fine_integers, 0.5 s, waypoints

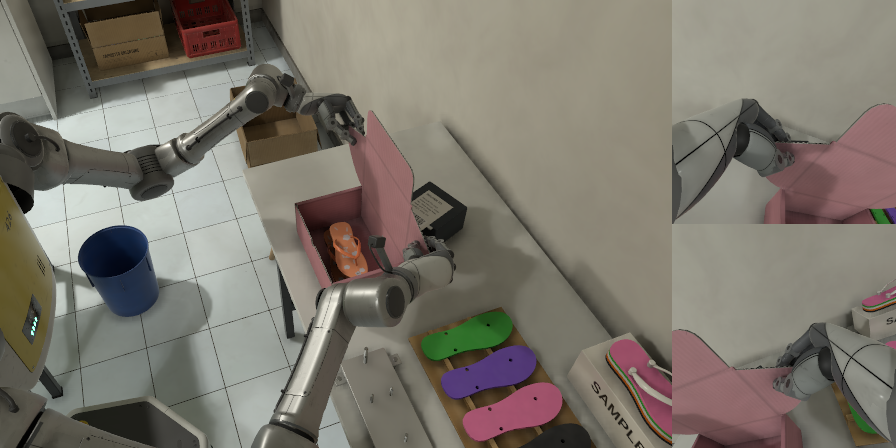R 790 51 211, 14 85 -50, 99 -16 0, 3, tips 17 39 134, 26 57 135, 7 58 136, -11 44 71. L 734 386 211, 40 -77 -50, -89 -46 0, 0, tips 17 -41 134, 25 -56 134, 7 -58 135, -11 -44 70. Base. Camera 489 -622 1063, 13 66 -74, 98 -20 0
78958,5089,21067,-17290,-14740,-9991,256,1661,3896,13439,2569,5712,13517,687,5833,13562,-1061,4358,7118,73432,38628,21053,20043,-12222,11541,0,1706,-4123,13360,2471,-5564,13420,664,-5758,13512,-1064,-4357,7023,0,0,0

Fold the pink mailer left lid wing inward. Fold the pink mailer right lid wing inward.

78203,5227,20999,-17981,-14180,-10357,0,2046,7091,12005,2260,4386,12884,489,4072,12616,-1059,4363,6549,72773,38344,21017,20690,-11508,11923,35,2004,-7016,12013,2209,-4392,12844,575,-4264,12682,-1062,-4359,6448,5,0,-1
